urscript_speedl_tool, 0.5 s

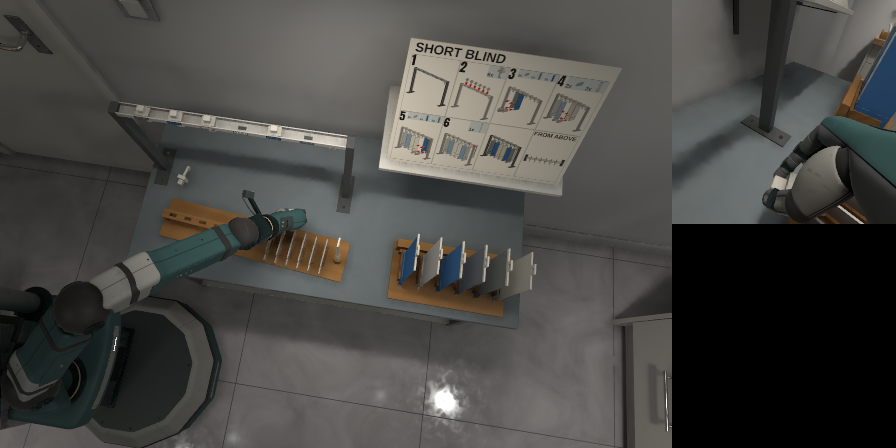R -107 1223 381, -7 88 47, 100 7 2, 5, tips 15 32 124, 16 60 126, 6 44 69. Base. Camera 1316, 1 96 27, 100 -1 0

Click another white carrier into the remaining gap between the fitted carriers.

speedl(in_tool([0.067, -0.047, -0.060, -0.02, 0.10, 0.00]), a=5)
rq_move(255)
set_thumb([0.000, 0.000, 0.000])
set_index([0.000, 0.000, 0.000])
set_middle([0.000, 0.000, 0.000])
set_base([0.000, 0.000, 0.000])
